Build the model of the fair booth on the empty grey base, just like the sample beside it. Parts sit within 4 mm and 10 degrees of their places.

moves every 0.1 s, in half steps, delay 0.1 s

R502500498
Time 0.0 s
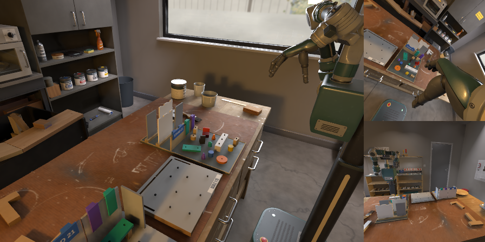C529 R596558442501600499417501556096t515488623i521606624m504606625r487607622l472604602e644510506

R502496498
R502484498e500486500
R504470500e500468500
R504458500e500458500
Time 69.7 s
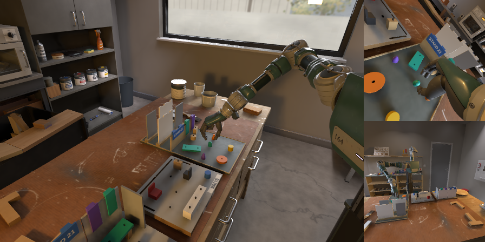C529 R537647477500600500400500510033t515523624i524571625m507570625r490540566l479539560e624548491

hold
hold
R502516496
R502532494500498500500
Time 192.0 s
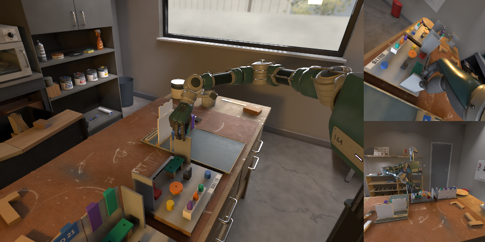C529 R502624440500600497451497413001t515540624i525556626m506556625r491538559l479541553e588568486

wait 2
Rt499496500i500499500m501503500
Rt500497499i500499500
Ri500499500m501503500
Rt500497499m500503500
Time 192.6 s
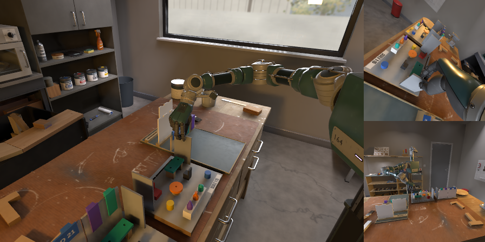C529 R502624440501600497451498413006t515536624i525555626m507559625r491538559l479541553e588568486

Rt500497500i500501500m500503500
Ri500503500
Rt500501501i499502500m499501500
Rt499502501m499500500
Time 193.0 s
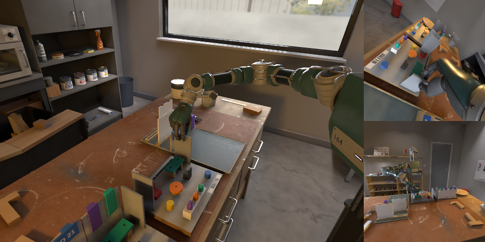C529 R502624440501600497451498413011t515534624i525557626m507562625r491538559l479541553e588568486

Rm499499500
Rt499501500i499501500m499499501
hold
Ri499501500m499500500
Ri499501500m499500500
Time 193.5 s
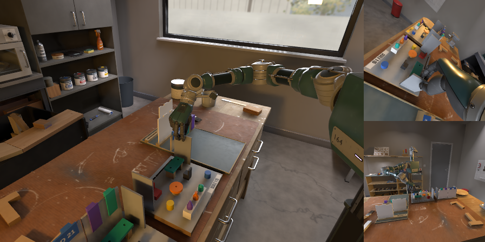C529 R502624440501600497451498413009t514536624i523558626m505561625r491538559l479541553e588568486

hold
Ri499500500
hold
Rt501495500i502504499m502502500r499502507l500499504
Rt501493500i502506499m502504500
hold
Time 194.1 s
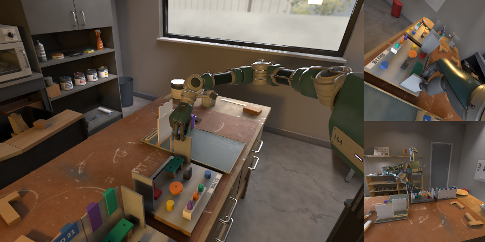C529 R502624440501600497451498413011t514535624i522559626m505561626r490538560l479540554e588568486

Rl500500502
Rl500500502
hold
hold
Rl501500501
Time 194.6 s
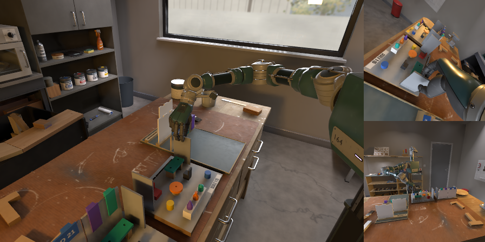C529 R502624440501600497451498413021t515529624i524565625m506565626r490540566l479540559e588568486

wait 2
R504490498
R504472498
R500454502500506500500
R493442515500516500500
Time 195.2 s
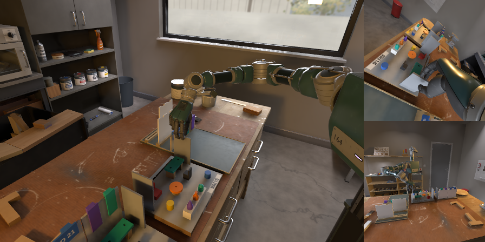C529 R502619441500600497450498413021t515529624i524565625m506565626r490540566l479540559e589567486

R486444531500530500500
R480464550500548500500
R475486562502560498500
R473498564502564498500
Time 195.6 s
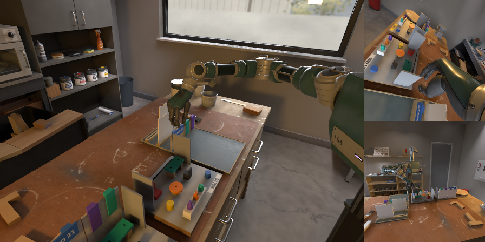C529 R497611451501600497425499434021t515529624i524565625m506565626r490540566l479540559e593563488

R471502562502564500500
R471502562502562500500e508488503
R473502564502562500500
R473502564502564500500
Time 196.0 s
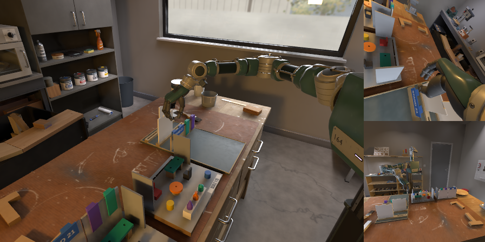C529 R491611465500600498403500475021t515529624i524565625m506565626r490540566l479540559e594561488

R473504564502564500500
R473504564502564500500
R473506562502562500500
R472510558502560500500
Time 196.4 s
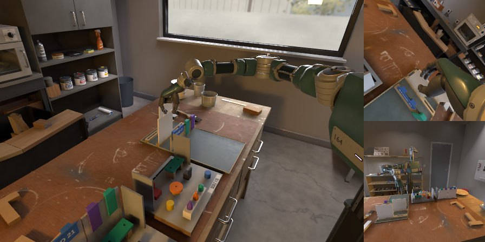C529 R484613480500600498402500522021t515529624i524565625m506565626r490540566l479540559e591562487

R478512550502552500500
R487516533502536500500
R493516517502520500500
R500510506
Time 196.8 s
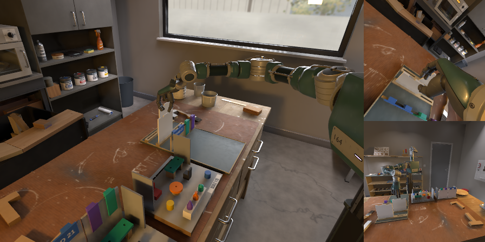C529 R481616488500600499412501547021t515529624i524565625m506565626r490540566l479540559e586564485

R502502500502502500500
hold
hold
hold
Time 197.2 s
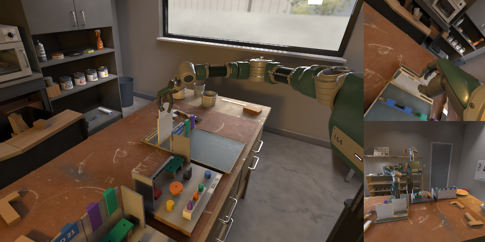C529 R480617489500600500413500549021t515529624i524565625m506565626r490540566l479540559e585565485

R502516496
R502530498
R502536498
R502530498
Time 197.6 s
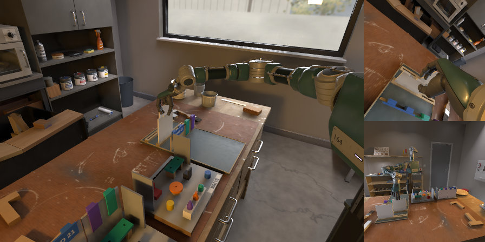C529 R480622489500600500413500549021t515529624i524565625m506565626r490540566l479540559e585566484

R504518498
R504504498
hold
hold
Rt500505500i500496500m500494500
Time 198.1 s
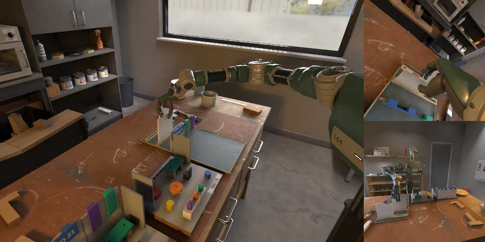C529 R480625489500600500413500549021t515529624i524565625m506565626r490540566l479540559e585567484

hold
Rt500505500i500496500m500494499
Rt500505500i500496500m500494499
Rt500504500i500496500m500494500
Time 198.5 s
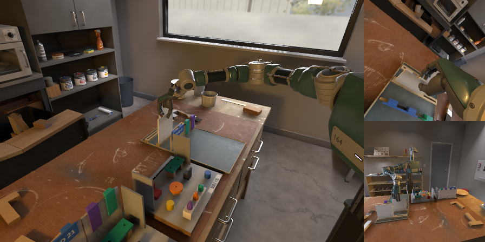C529 R480625489500600500413500549009t515535624i524560625m506557625r490540566l479540559e585567484

Rt500505500i500495500
Rt500501500i500495500m499500500
Rt500500499i500495500m500501499
hold
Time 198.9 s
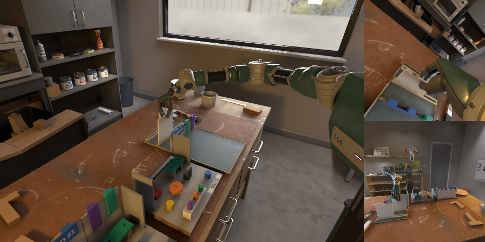C529 R480624489500600500413500549005t515536625i524555626m506556625r490540566l479540559e585567484

Rt501508498i499498499m500496499
Rt501515496i499497498m500493498r500500497l500500498
Rt502518494i498495497m499492497
Rt501515495i498494497l501500497
